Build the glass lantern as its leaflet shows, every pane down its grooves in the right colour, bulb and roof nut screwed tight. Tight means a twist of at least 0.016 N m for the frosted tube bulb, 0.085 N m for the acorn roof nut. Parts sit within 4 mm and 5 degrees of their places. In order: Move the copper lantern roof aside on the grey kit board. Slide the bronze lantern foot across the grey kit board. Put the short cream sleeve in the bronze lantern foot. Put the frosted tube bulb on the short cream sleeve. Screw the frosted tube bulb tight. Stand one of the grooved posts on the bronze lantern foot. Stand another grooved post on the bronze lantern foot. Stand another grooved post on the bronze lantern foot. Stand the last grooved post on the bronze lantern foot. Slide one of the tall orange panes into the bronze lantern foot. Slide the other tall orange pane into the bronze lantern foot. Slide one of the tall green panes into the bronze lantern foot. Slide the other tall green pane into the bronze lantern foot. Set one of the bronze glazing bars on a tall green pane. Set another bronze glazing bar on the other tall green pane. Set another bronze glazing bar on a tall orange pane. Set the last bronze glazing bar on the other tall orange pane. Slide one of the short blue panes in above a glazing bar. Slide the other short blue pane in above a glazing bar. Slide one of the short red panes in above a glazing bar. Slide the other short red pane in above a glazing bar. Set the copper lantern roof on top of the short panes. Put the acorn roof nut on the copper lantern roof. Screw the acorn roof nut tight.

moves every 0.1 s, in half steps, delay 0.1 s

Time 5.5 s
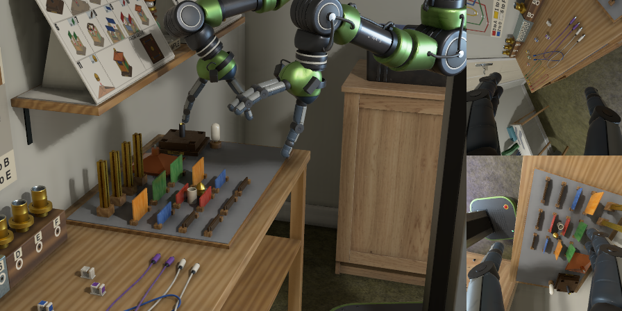C522 R487634642500600500400500496126t500425646i512574647m488574647e540556687 L511615562437571469564571531126t500575645i512426647m488426647e606589616

hold
R503506503e497504499 L503506503e497508499
R503520503e497520499 L503520503e497522499
R504540505e497534499 L502540504e499540498
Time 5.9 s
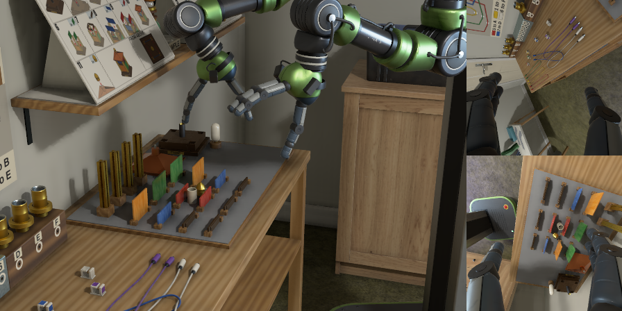C522 R487635642500600500400500496126t500425646i512574647m488574647e540556687 L511616562437571469564570531126t500575645i512426647m488426647e606589616

R502554504e494540496 L502554504e500548500
R501560502e492542497 L501560502e500552500
R501556502e494544496 L503556501e500554500
R503544503e500554500 L503544501e497554497
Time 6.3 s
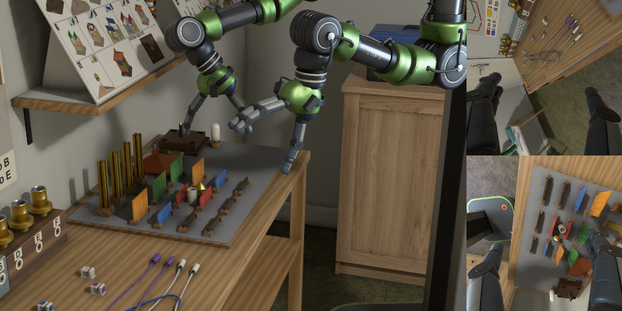C522 R487644642500600500400500496126t500425646i512574647m488574647e540563686 L511625562437571469564571531126t500575645i512426647m488426647e606597616

R503526503e503544501 L503526503e494540496
hold
hold
hold
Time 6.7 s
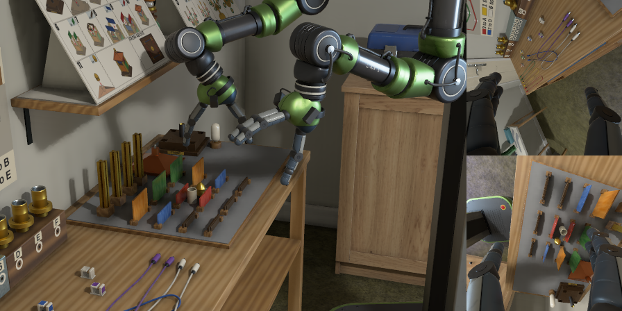C522 R487649642500600500400500496126t500425646i512574647m488574647e540571687 L511629562437571469564570531126t500575645i512426647m488426647e606604616

hold
hold
R489508516504484505500t500507500i500493500m500493500
R476516530508466509500t500512500i500488500m500488500
R461526552513444516500i500489500m500489500
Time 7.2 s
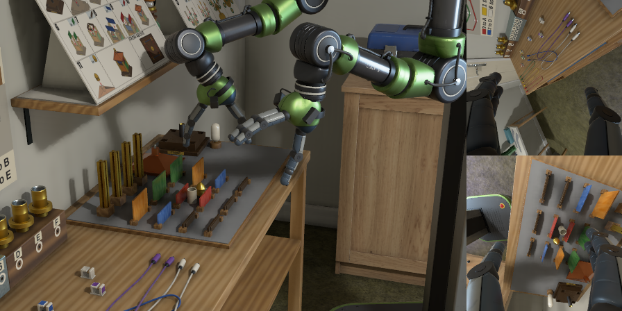C522 R486650643499600501400499492124t500428646i512570647m488570647e540570686 L511629562437571469564570531126t500575645i512426647m488426647e606604616

R452532571515428520500t500511499i500490499m500490499
R449532583517418519500t500511500i500489500m500489500
R448532592520412515500t500511500i500489500m500489500
R448528597523410512500t500512500i500488500m500488500
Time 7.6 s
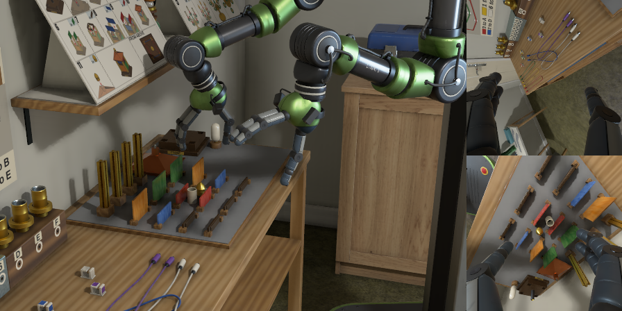C522 R478655654487599506413492452096t500443646i512556647m488556647e538568686 L511630562437571469564571531126t500575645i512426647m488426647e606604616

R449526598524410509500t500511500i500489500m500489500
R449524598525410509500t500511500i500489500m500489500
R449524598526410510500t500512500i500488500m500488500
R449524598528412514500t500512500i500488500m500488500
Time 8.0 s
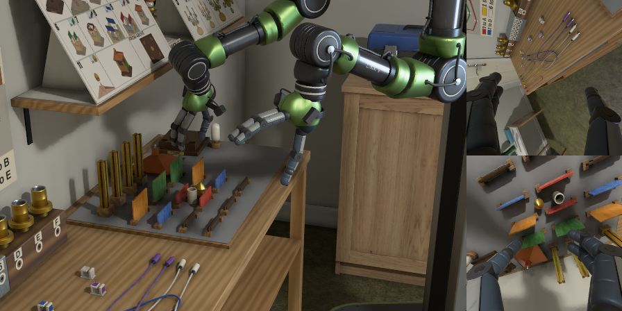C522 R468660670478597510449497414070t500456646i512543647m488543647e541573690 L511629562437571469564570531126t500575645i512426647m488426647e606604616

R450524600525412518500t500512500i500488500m500488500
R450524600524412520500t500511500i500488500m500488500
R450524600520410522500t500508498i500494499m500494499
R447524599517410523500t500503500i500497500m500497500
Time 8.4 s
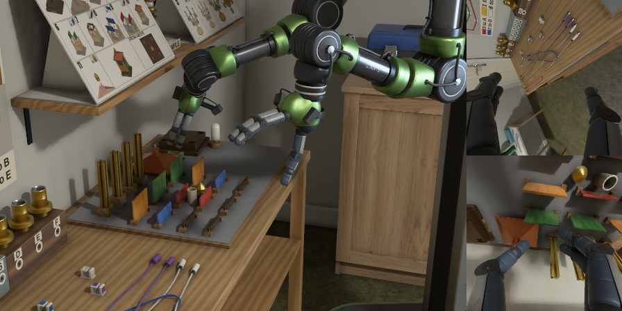C522 R459664686465593508498507400043t500470646i512529647m488529647e550585700 L511629562437571469564571531126t500575645i512426647m488426647e606604616

R447524599514412522500t500507499i500495499m500495499 L501498502
R446524597511414519500t500515496i500488497m500488497
R447526590506420515500t500503499i500497499m500497499
R456528574503436512500t500496501i500502501m500502501
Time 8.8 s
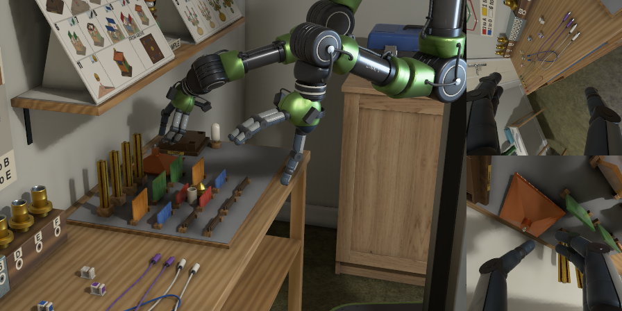C522 R449669702455589494545517412024t500480643i512522645m488522645e560594712 L511629562437571469564571531126t500575645i512426647m488426647e606604616

R466528552501454508500
R482520529500474504500
R493510514499488503500
hold
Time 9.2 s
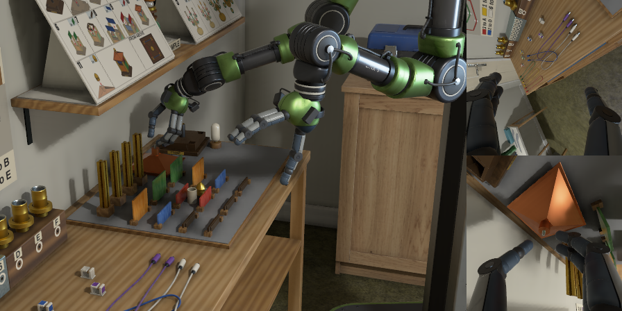C522 R443673710455588483566519427035t500473645i512526647m488526647e559594719 L511629562437571469564571531126t500575645i512426647m488426647e606604616

hold
hold
hold
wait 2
R501496502
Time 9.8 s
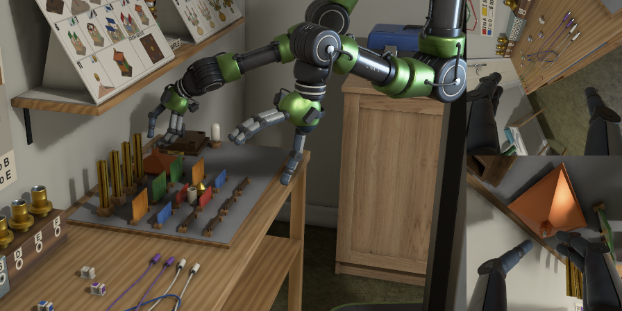C522 R443674710455587482566519427036t500473645i512526647m488526647e559594719 L511629562437571469564571531126t500575645i512426647m488426647e606604616

hold
hold
R503498501
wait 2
R498514501498500494500
R496530500495500489500
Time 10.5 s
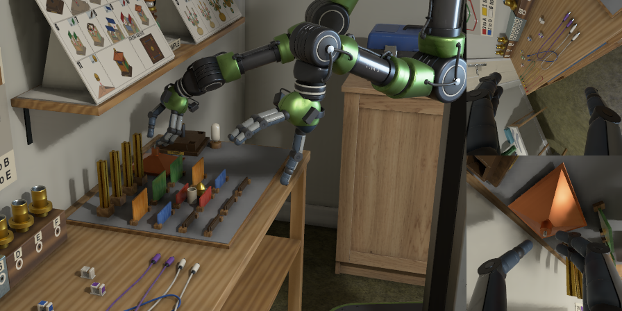C522 R443674711455588482566519427036t500473645i512526647m488526647e559594719 L511629562437571469564571531126t500575645i512426647m488426647e606604616

R494538501495500485500
R494538502495502485500
R497526503
R501512502498500494500
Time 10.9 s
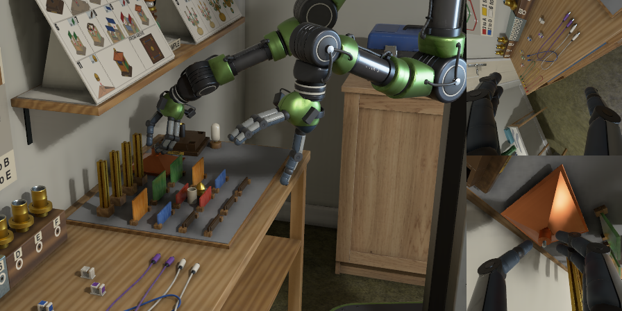C522 R442680711462590480567512427036t500473645i512526647m488526647e551590719 L511629562437571469564571531126t500575645i512426647m488426647e606604616

hold
R503498501t500504500i500495500m500495500
Rt500505500
Ri500495500m500495500
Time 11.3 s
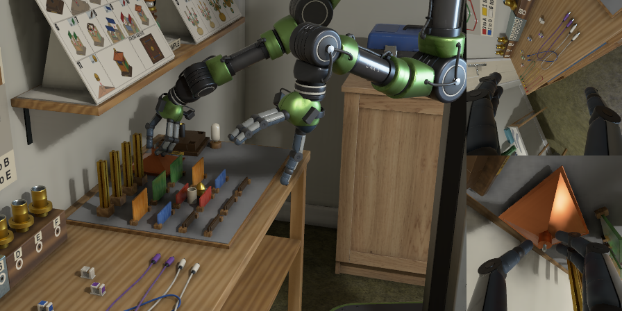C522 R442681711463591479567510427033t500475645i512524647m488524647e548588719 L511629562437571469564571531126t500575645i512426647m488426647e606604616

Rt500505500i500495500m500495500
Rt500505500i500495500m500495500
Rt500505500i500495500m500495500
Rt500505500i500494500m500494500
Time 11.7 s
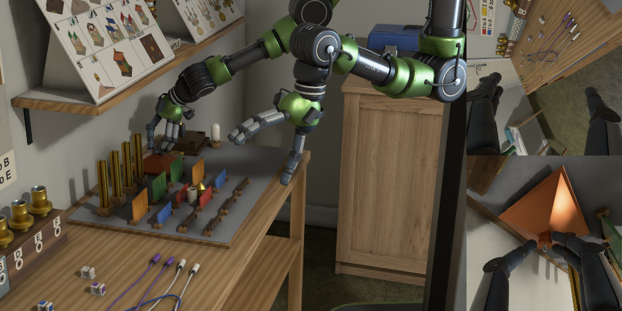C522 R442681711464591479567510427021t500481645i512519647m488518647e548587719 L511629562437571469564571531126t500575645i512426647m488426647e606604616

Rt500505500i500494500m500495500
Rt500499500i500494500m500494500
Rt500499500i500498499m500494500
Rt500504498i500495498m500498499
Rt500509497i500494497m500497498
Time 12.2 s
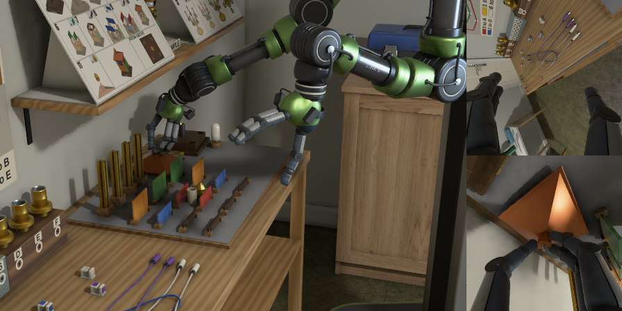C522 R442681710464591479567510427017t500481646i512517648m488513648e548587719 L511629562437571469564571531126t500575645i512426647m488426647e606604616

Rt500512496i500491497m500495497
hold
hold
Rt500509497
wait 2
R511498500
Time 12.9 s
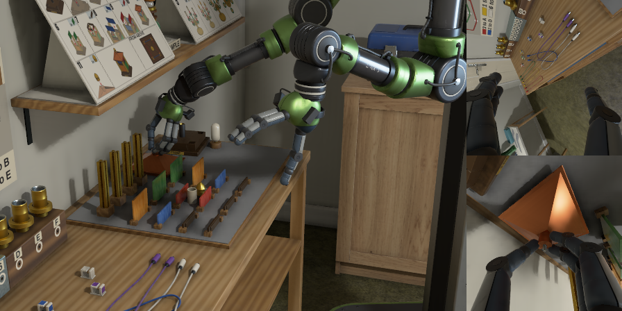C522 R442681711464591479567510427014t500484645i512517647m488513647e548587719 L511629562437571469564571531126t500575645i512426647m488426647e606604616

R516498497t500507498i500493498m500496498
R518498497t500502499i500498499m500499499
Rt500499500i500502500m500501500
Rt500498500i500503500m500502500
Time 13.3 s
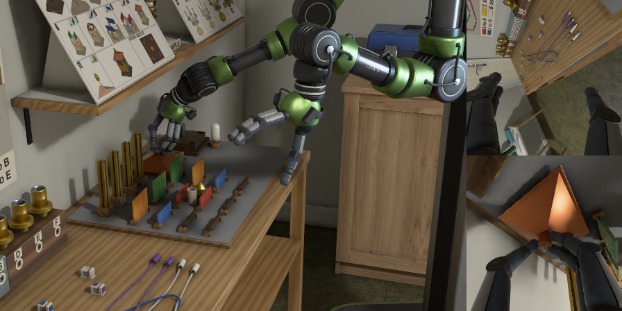C522 R444681710464591479567510427015t500483646i512516647m488513646e550589719 L511629562437571469564571531126t500575645i512426647m488426647e606604616

Rt500497500i500504500m500504500
Rt500496500i500505500m500505500
Rt500491499i500508500m500511500
Rt500493500
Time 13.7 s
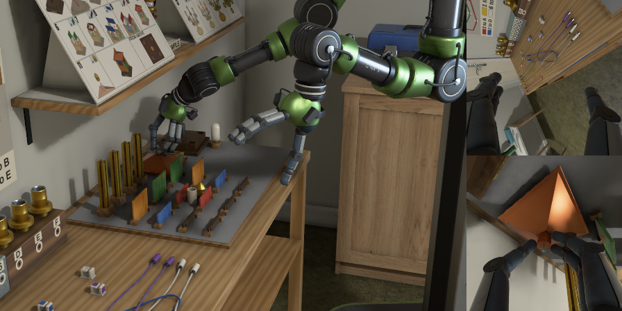C522 R444681710464591479567510427023t500479646i512521647m488517647e551590719 L511629562437571469564571531126t500575645i512426647m488426647e606604616

hold
hold
hold
hold
R506484504
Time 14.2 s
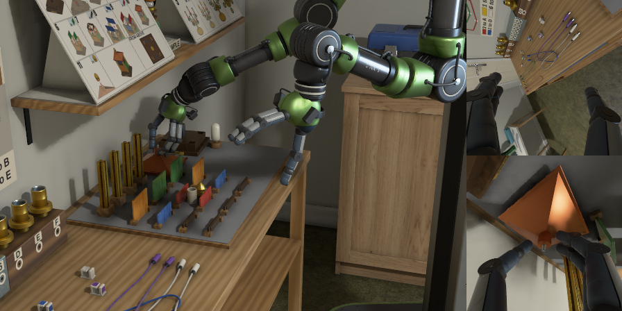C522 R444681710463591479567510427036t500473646i512526647m488526647e551590719 L511629562437571469564571531126t500575645i512426647m488426647e606604616

R514468507502500499500
R519456509507494501500
R522456506516488502500
R515464500529474501500
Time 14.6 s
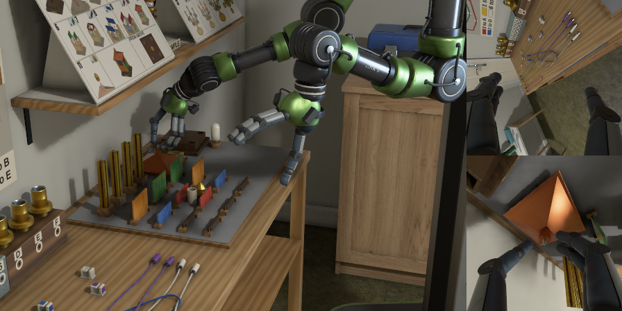C522 R446676711464591481568512428036t500473646i512526647m488526647e556592720 L511629562437571469564571531126t500575645i512426647m488426647e606604616

R507476495544462501500
R496486491552454499500
R493494488556452498500
R489500490547458497500
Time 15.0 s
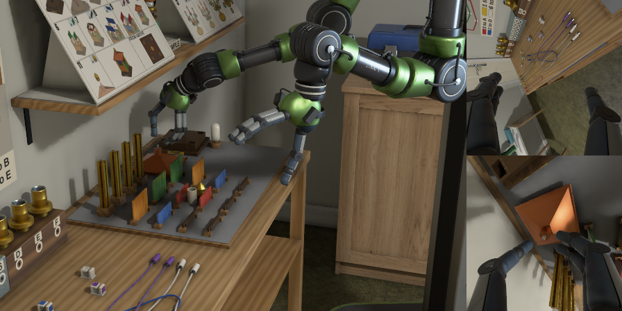C522 R447672710466594496582527449036t500473646i512526647m488526647e560594718 L511629562437571469564571531126t500575645i512426647m488426647e606604616

R492506492536468498500
R496506495522480499500
R499504498511490500500
hold
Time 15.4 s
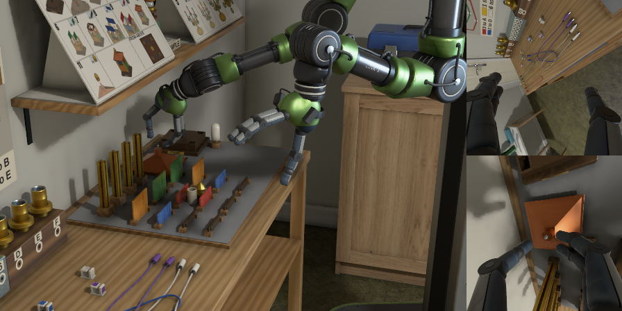C522 R445674709467594510589534471036t500473646i512526647m488526647e557593716 L511629562437571469564571531126t500575645i512426647m488426647e606604616

hold
hold
R499516503498500494500
R495532504497500488500
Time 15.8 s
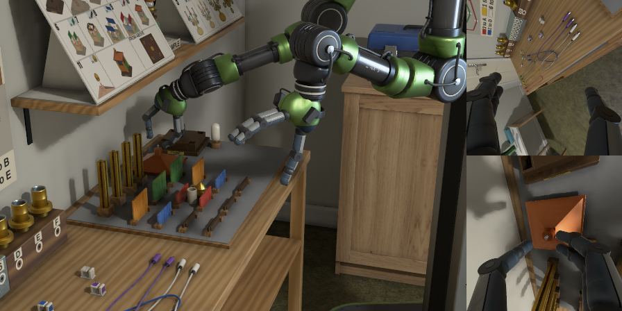C522 R445674709467594510590534472036t500473646i512526647m488526647e557592716 L511629562437571469564571531126t500575645i512426647m488426647e606604616

R493542505495500485500
R493538503495502485500
R497526503
R499512503498500494500
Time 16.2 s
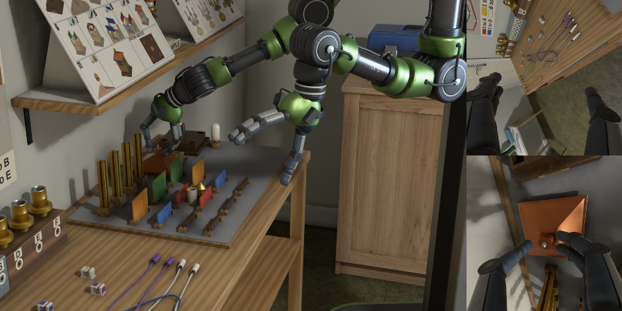C522 R444681710475597508592526471036t500473646i512526647m488526647e548587715 L511629562437571469564571531126t500575645i512426647m488426647e606604616

hold
R503496501t500505500i500495500m500496500
Rm500495500
Rt500505500i500495500m500495500
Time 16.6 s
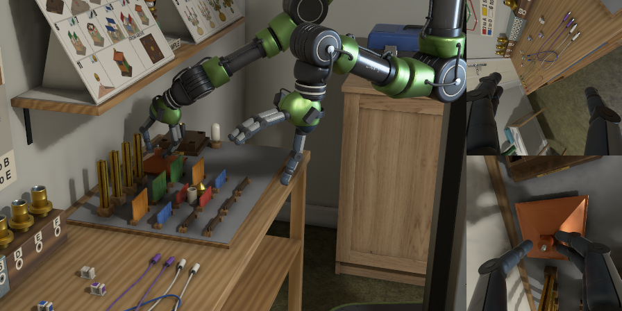C522 R444682710477597507593524471033t500475646i512525647m488525647e544584715 L511629562437571469564571531126t500575645i512426647m488426647e606604616

Rt500505500i500495500m500495500
Rt500505500i500494500m500495500
Rt500505500m500495500
Rt500505500i500494500m500494500
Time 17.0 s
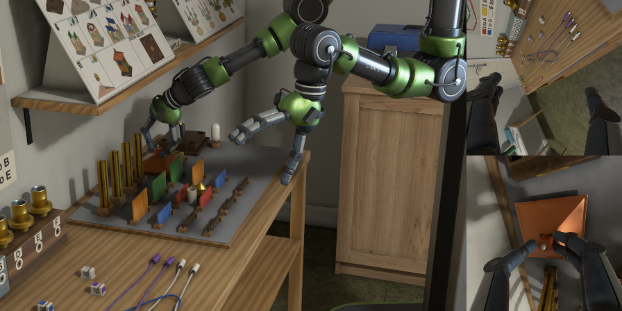C522 R444681710477597507593524471023t500481646i512521647m488520647e544584715 L511629562437571469564571531126t500575645i512426647m488426647e606604616

Rt500501500i500493500m500494500
Ri500493499
Ri500492499m500493499
Ri500492499m500493499
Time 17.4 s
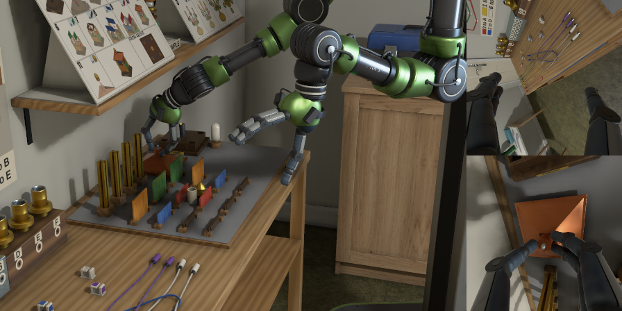C522 R444681710477597507593524471019t500481646i512517648m488517647e544584714 L511629562437571469564571531126t500575645i512426647m488426647e606604616

Ri500493499
Ri500493499m500499499
Rt500506498i500497499m500497499
Rt500513495i500493497m500492497
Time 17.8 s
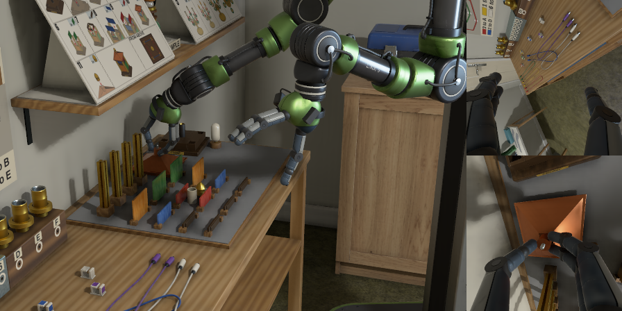C522 R444681710477597507593524471016t500481646i512514647m488513647e544584714 L511629562437571469564571531126t500575645i512426647m488426647e606604616

Rt500520492i500488495m500486495
Rt500520491i500485494m500485494
hold
hold
R503486503
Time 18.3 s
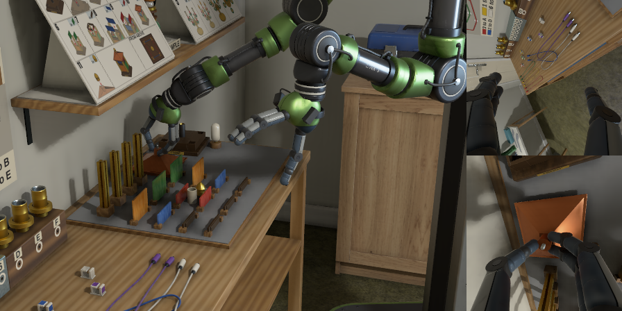C522 R443681710477597507593524471013t500483645i512514647m488512646e544584714 L511629562437571469564571531126t500575645i512426647m488426647e606604616

R503474503
R503474503t500516493i500486495m500487495
Rt500512496i500488496m500490496
R504490500t500511496i500487495
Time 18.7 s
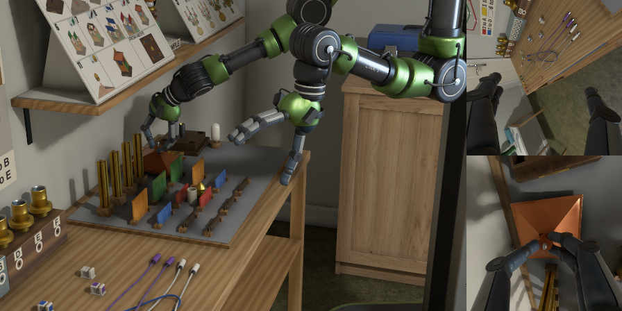C522 R443679710477597507593524471011t500485644i512515647m488512646e547586715 L511629562437571469564570531126t500575645i512426647m488426647e606604616

Rt500513495i500486494m500488495
Rt500515493i500484493m500487494
Rt500517493i500483493m500485494
R509490505501510502500
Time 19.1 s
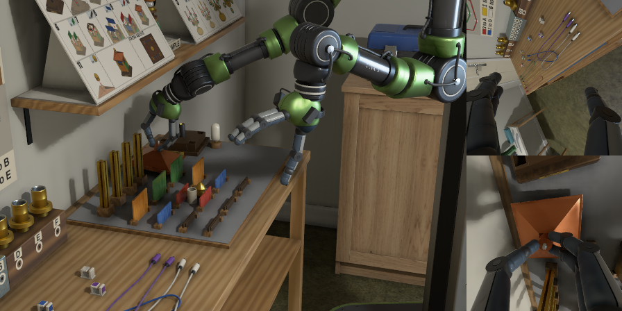C522 R444678710477597507593524471012t500484645i512515647m488512646e548587715 L511629562437571469564571531126t500575645i512426647m488426647e606604616

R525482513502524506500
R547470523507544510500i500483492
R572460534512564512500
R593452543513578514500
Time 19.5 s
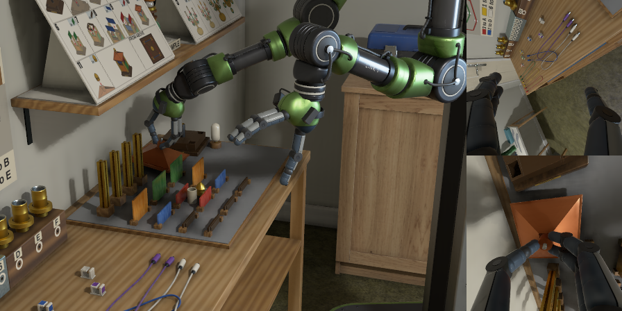C522 R447676712476596511588527461011t500485644i512515647m488512646e553590715 L511629562437571469564570531126t500575645i512426647m488426647e606604616

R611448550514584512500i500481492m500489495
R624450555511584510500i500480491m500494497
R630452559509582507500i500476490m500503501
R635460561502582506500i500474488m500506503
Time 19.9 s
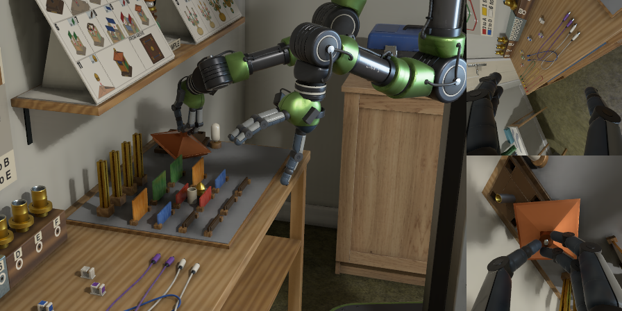C522 R464668720478593529560536428003t500488644i512518648m488499641e566597715 L511629562437571469564571531126t500575645i512426647m488426647e606604616

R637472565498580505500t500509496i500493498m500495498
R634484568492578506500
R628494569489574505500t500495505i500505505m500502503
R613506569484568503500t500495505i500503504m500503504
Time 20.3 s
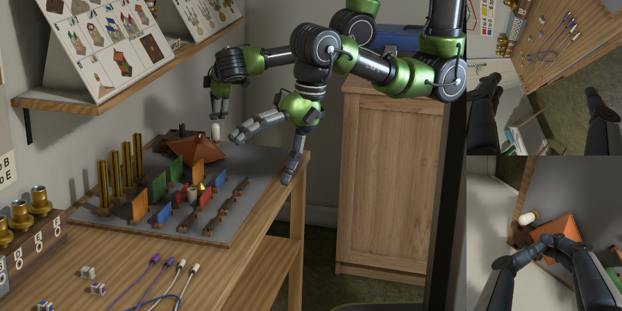C522 R486663730489593535520537409000t500496641i512502642m488502643e578601719 L511629562437571469564571531126t500575645i512426647m488426647e606604616

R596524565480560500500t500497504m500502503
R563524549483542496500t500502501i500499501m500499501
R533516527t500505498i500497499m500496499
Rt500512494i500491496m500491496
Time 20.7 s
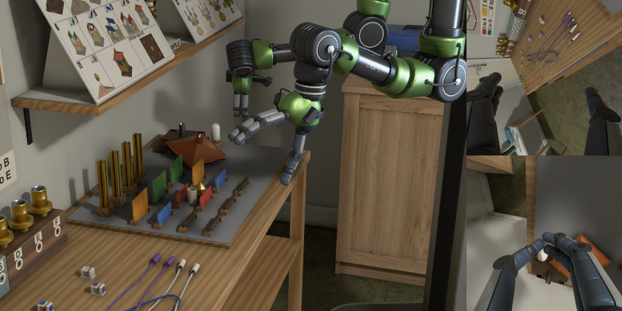C522 R503665741499596528487527405000t500492645i512505646m488505646e586603723 L511629562437571469564571531126t500575645i512426647m488426647e606604616

R505502502t500517490i500486493m500486493
Rt500513493i500489495m500489495
R499498498500498500500t500508496i500493497m500493497
R484498489501494502500t500499499i500501499m500501499
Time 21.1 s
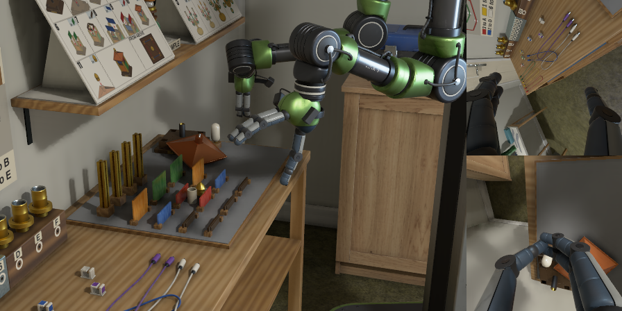C522 R504666742501596526484526405000t500497643i512502645m488502645e585603723 L511629562437571469564571531126t500575645i512426647m488426647e606604616

R464500478500488504500t500485502i500515501m500515501
R439502461501482506500t500478502i500517501m500524501
R421504447499474509500t500478503i500519502
R407506436499470509500t500487501i500515501m500514501
